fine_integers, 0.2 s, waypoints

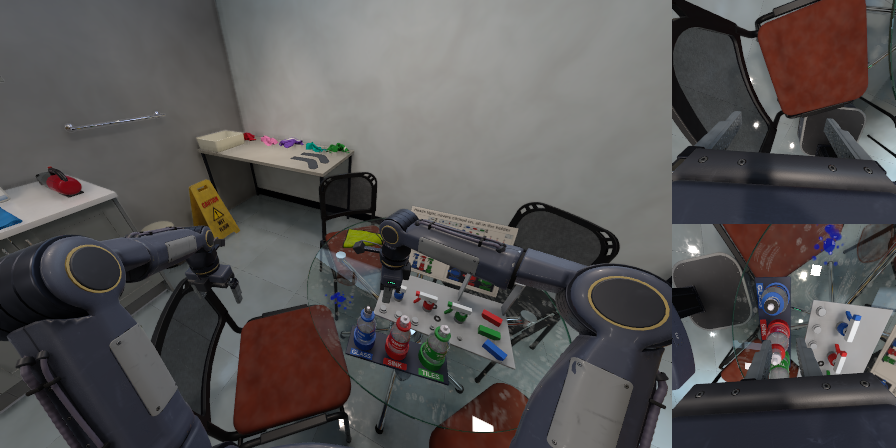R 475 -74 247, 0 0 -100, 100 -9 0, 32. L 445 422 182, 0 0 -100, 0 -100 0, 110. Base. Camera 60 13 760, 81 11 -57, 13 -99 0
47502,-7362,24672,23162,21186,17,3185,44507,42183,18215,31395,1,-30,11000,0,0,0

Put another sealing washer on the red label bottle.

49561,-12096,26007,22792,21590,1,3185,44526,42178,18211,31407,2,-16,11000,-4,2,2
